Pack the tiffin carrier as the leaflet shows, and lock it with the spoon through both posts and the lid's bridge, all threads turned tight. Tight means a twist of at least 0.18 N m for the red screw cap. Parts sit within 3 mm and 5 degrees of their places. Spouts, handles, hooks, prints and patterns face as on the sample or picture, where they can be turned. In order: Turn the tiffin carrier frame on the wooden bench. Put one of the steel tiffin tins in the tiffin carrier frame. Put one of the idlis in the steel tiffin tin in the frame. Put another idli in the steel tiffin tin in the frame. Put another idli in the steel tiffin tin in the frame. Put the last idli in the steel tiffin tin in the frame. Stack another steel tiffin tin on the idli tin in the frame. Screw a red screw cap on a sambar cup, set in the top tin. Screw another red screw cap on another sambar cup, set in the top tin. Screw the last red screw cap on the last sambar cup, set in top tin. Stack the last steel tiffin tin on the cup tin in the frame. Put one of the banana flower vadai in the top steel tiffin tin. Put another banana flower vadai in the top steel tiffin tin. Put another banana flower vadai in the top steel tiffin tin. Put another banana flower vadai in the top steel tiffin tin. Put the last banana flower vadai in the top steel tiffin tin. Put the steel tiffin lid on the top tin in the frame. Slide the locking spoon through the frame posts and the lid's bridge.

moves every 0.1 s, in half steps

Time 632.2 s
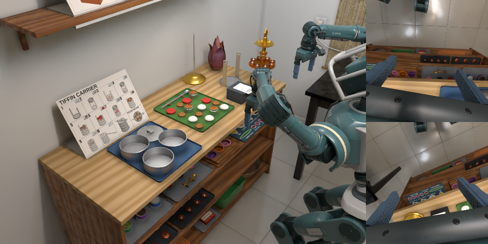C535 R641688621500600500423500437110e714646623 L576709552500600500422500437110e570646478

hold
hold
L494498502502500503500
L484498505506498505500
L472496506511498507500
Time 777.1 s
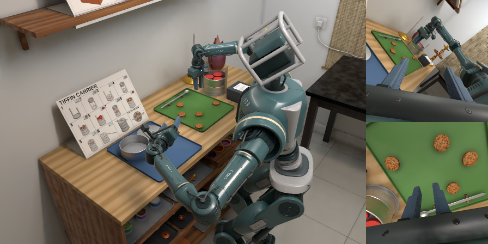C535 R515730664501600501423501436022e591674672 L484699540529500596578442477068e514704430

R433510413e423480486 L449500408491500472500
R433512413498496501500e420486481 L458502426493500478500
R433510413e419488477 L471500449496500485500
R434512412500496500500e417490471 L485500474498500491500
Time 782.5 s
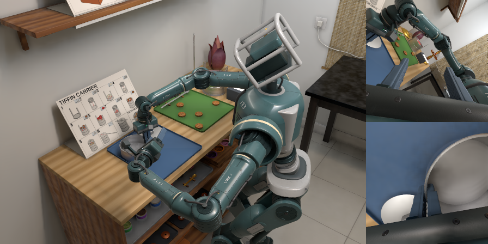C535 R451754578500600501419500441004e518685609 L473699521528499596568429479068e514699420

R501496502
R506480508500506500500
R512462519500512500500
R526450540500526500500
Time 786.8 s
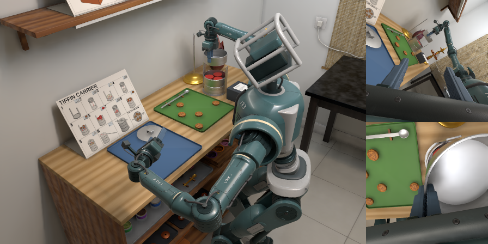C535 R535707701500600500552500585004e599672667 L473699521529499596568429479068e514699420

R500540497502502499500
R502558499
R501564502
R500562500
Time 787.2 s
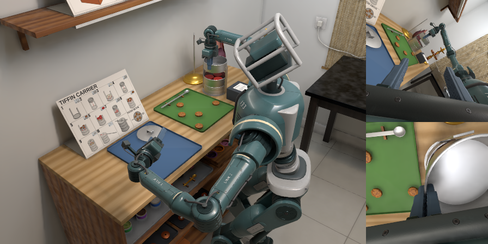C535 R535720700501600500553500585004e601675667 L473699521529500596568429479068e514699420

R502556499
R502542499500500500500
R500528500
R500518500
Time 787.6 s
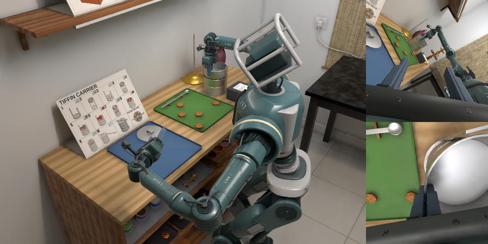C535 R535728700501600500553500585004e602677668 L473699521529500596568429479068e514699420

R500516500500500500512
R500510500
R500504500
hold
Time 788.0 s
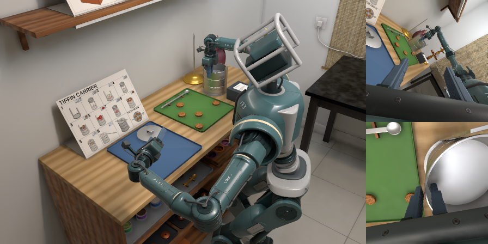C535 R535730700501600500553500585016e602678668 L473699521528499596568429479068e514699420

hold
hold
R500480500
R500458497500498500500
R503438488498488501500
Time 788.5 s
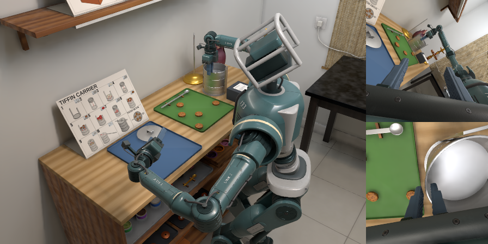C535 R535726700500600500553500585016e602677668 L473699521529499596568429479068e514699420

R506432478500474503540
R509450463499458506540
R514476449498446507540
R516500445498440507500
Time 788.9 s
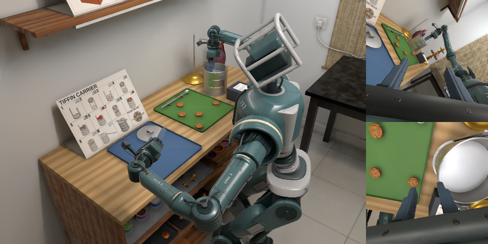C535 R538715691496600498521503598042e607678667 L473699521529499596568429479068e514699420

R514516443498438507500
R514530443499438508500
R514540443500440510500
R514556446500444510500e540536487 Le500498500
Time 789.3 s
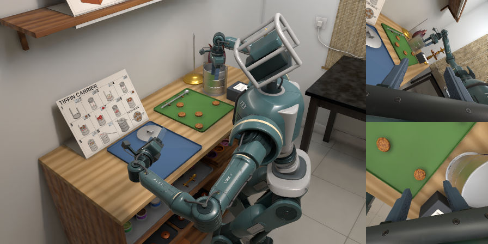C535 R541723679491600495476502597060e615684665 L473699521529499596568429479068e514699420

R512572450499448508500
R507584464501460507500
R507588477501476504500
R504572489500488503500
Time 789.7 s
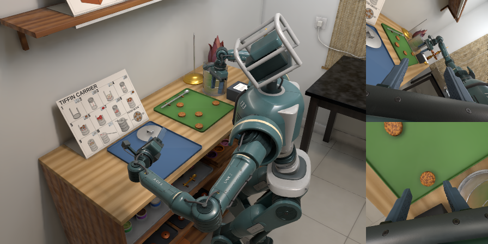C535 R542738672488599493453501588060e622689662 L473699521529499596568429479068e514699420

R502552499
R500528500
hold
hold
hold
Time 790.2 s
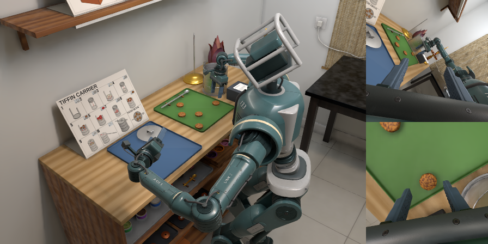C535 R543745671488599493451501587060e623689662 L473699521528499596568429479068e514699420

R501518502
R501536502
R500550500
R498552501
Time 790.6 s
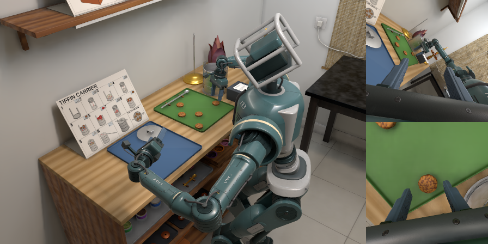C535 R543750672488599492451501587060e622689662 L473699521528499596568429479068e514699420

R500544500
R500528500
R500520500
R500516500500500500479
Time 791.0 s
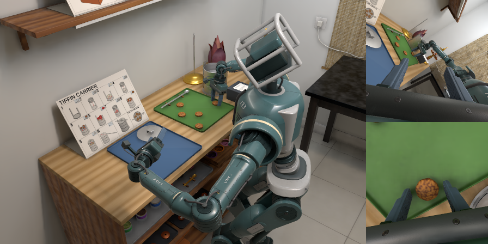C535 R543759672488599493451501587060e621688663 L473699521528499596568429479068e514699420

hold
R500502500
hold
hold
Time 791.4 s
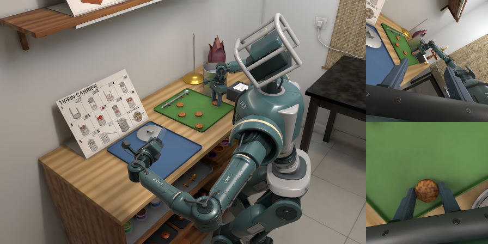C535 R543760672488599493451501587042e621688663 L473699521528499596568429479068e514699420

hold
R500496500
R500476500
R501452502500498500500
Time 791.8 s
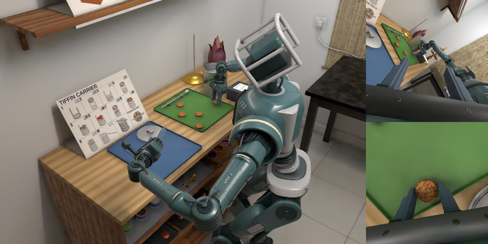C535 R543757672488599493451501587040e621688663 L472699521528499596568429479068e514699420

R501424507502492499500
R501406514502486499500
R501398527502474499500
R502402539500462497500
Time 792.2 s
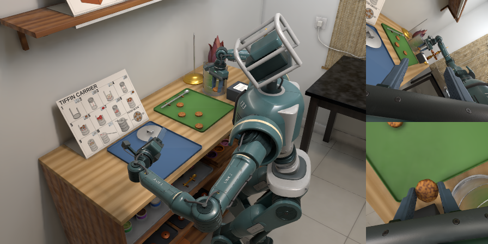C535 R543737676490599492439500579040e622688663 L473699521529499596568429479068e514699420

R502406549500450497500
R504414558502440499500
R506424564502436499500
R505436565499434498500
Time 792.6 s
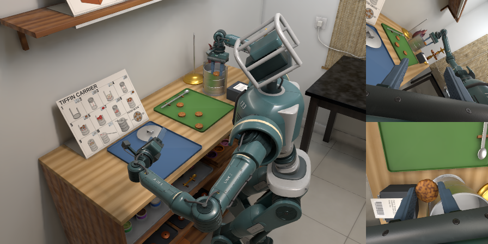C535 R544719689495599489411501545040e614683665 L473699521528499596568429479068e514699420

R503448566499434498500
R505460565500434500500
R504484558498440501500
R504512548498452501500
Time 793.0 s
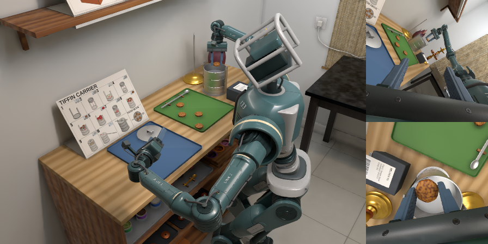C535 R545712702500599485400500502040e604677667 L473699521528499596568429479068e514699420

R504534528500472500500
R501542512502488499500
R501530502
R500512500500500500500
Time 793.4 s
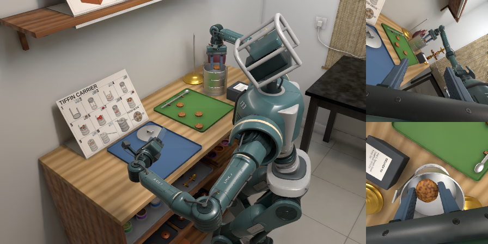C535 R545719704502599486400501493040e603678667 L473699521528500596568429479068e514699420

hold
hold
R500520500
R500542500
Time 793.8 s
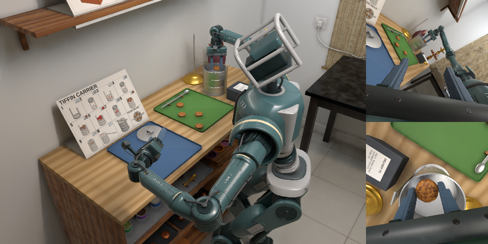C535 R545722704502599486400501493040e603678667 L473699521528499596568429479068e514699420

R501552502
R498548501
R500538500
R500526500
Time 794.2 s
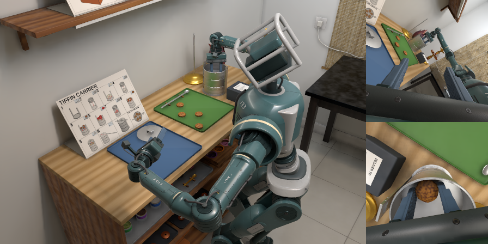C535 R545731704502599486400501493040e604680667 L472699521528499596568429479068e514699420

R500518500
R500516500500500500507
R500510500
hold
